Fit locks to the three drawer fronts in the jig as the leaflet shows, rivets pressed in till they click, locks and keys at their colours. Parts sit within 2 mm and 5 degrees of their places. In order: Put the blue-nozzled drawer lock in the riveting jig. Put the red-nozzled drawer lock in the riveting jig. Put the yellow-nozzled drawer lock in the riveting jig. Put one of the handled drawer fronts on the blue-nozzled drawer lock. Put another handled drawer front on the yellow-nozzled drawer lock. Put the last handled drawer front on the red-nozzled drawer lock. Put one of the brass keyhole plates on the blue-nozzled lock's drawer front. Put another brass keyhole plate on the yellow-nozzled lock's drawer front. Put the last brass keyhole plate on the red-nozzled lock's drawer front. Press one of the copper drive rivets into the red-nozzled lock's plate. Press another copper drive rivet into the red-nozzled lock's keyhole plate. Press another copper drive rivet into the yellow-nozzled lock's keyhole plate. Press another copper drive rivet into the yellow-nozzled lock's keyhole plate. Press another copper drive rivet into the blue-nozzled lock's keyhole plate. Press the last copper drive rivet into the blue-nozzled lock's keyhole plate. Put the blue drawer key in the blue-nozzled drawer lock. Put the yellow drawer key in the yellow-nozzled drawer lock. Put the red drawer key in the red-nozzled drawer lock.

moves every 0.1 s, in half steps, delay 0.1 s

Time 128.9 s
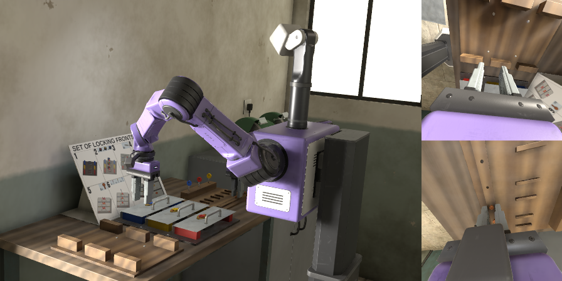C511 R533663792500600500414500551009e614588783 L450630653500600500415500552035e480539583

hold
R498486499
R497460496
R482436478
R455420447
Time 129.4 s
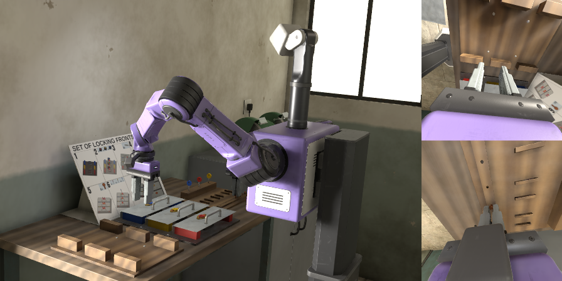C511 R533661792500600500414500551008e614588783 L450630653500600500415500552035e480539583

R426428415e439508515
R406446392e413514520
R396468380e389518517
R392480374e377518511
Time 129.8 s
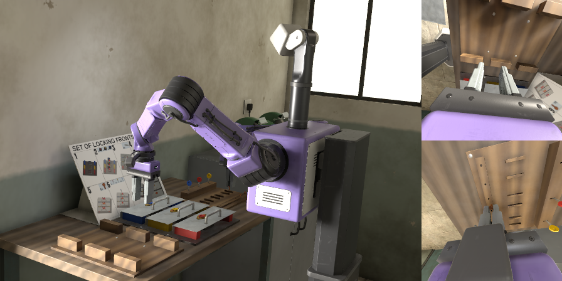C511 R523649781500600500414500551008e607588785 L450630653500600500415500552035e480539583

R391484373e368516502
R392484371e362514490
R392484371
R390486370
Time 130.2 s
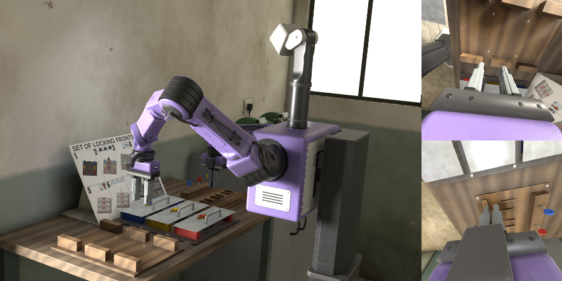C511 R505646760501600500414500551008e585591786 L450630653500600500415500552035e480539583

R390490370e357496455
R391496373e358502440
R402508385e380510437
R423526411
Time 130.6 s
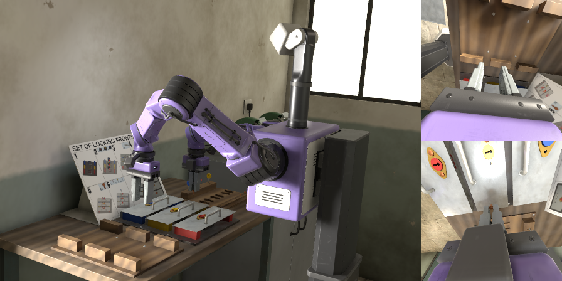C511 R487644739501600500414501551008e561591779 L450630653500600500415500552035e480539583

R450538442
R475538470
R490530488
R498520499
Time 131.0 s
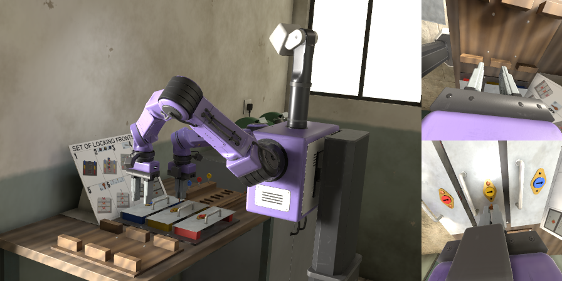C511 R477649727501600500414500551008e548593771 L450630653500600500415500552035e480539583

R499514502
hold
R500504500
hold
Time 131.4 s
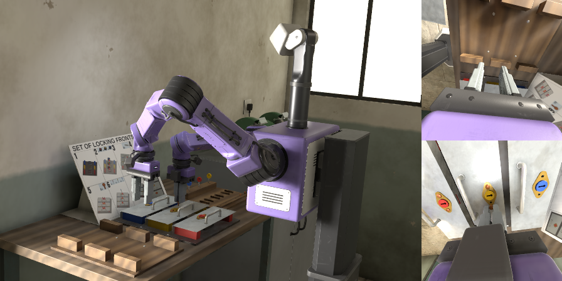C511 R476652727500600500414500551008e548594770 L450630653500600500415500552035e480539583

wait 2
R500502500
R502504501
R502508501
R502512501
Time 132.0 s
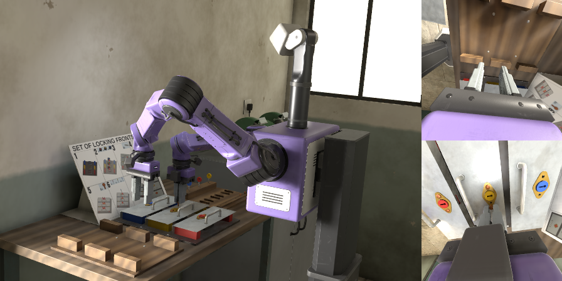C511 R477652727500600500414500551008e548594770 L450630653500600500415500552035e480539583

R500514500
R500514500
R501514498
R501514498e503514499
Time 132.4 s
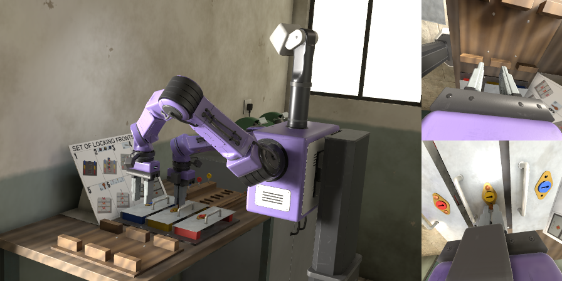C511 R477654727500600500414500551008e548595770 L450630653500600500415500552035e480539583

R501514498
R500512500
hold
R500504500
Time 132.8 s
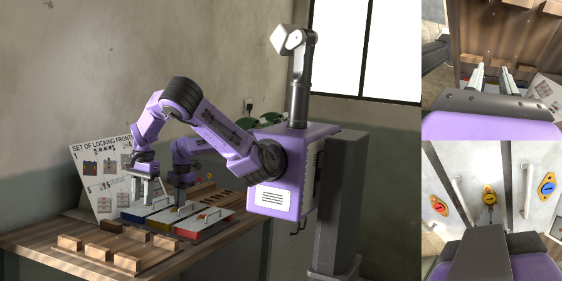C511 R477657727500600500414500551008e548597770 L450630653500600500415500552035e480539583

hold
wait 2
R500506500
R500512500
R500518500
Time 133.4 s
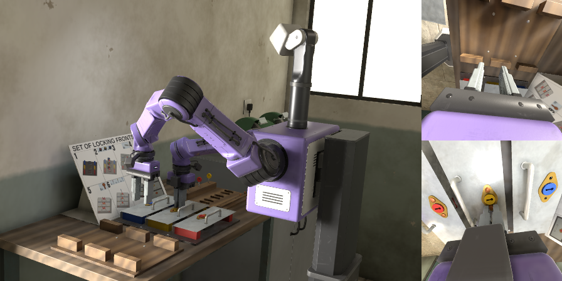C511 R477657727500600500414500551008e548598770 L450630653500600500415500552035e480539583

R500524500
hold
hold
R500512500
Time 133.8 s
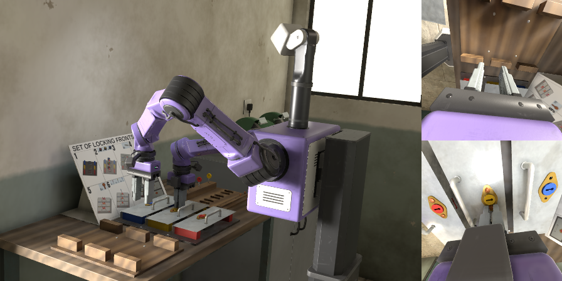C511 R477657727499600500414499551008e548598770 L451629653500600500415500552035e480539583

R500504500
R500500500
hold
hold
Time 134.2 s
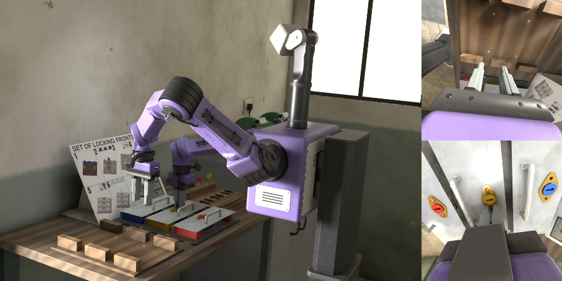C511 R477657727500600500414500551008e548597770 L450630653500600500415500552035e480539583

R500498500
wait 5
R500496500
hold
hold
hold
R500498500500500500514
hold
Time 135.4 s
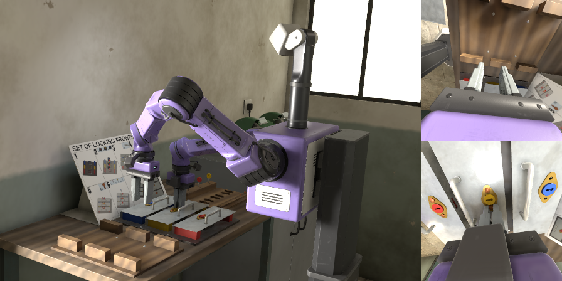C511 R477657727500600500414500551008e548597770 L450630653500600500415500552035e480539583

hold
hold
R502496501
R509478509e513494511
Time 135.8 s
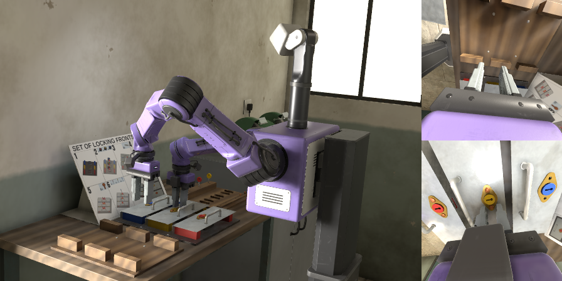C511 R476657727500600500414500551022e548597770 L450630653500600500415500552035e480539583

R520456523e523484520
R546448556e559476544
R574450590e590478557
R596462614e621480566
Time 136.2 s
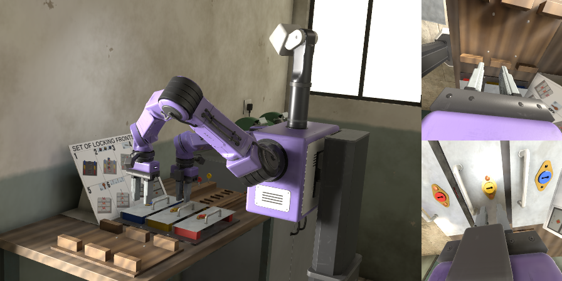C511 R481651732500600500414500551022e552595773 L450630653500600500415500552035e480539583

R606470625e639484561
R611480628e641484549
R611480628e647486536
R611482628
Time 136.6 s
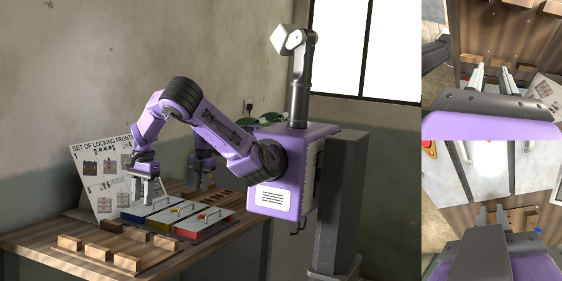C511 R498646752499600500414499551022e573592783 L450630653500600500415500552035e480539583

R610482630
R610482630
R610482630
R610488630
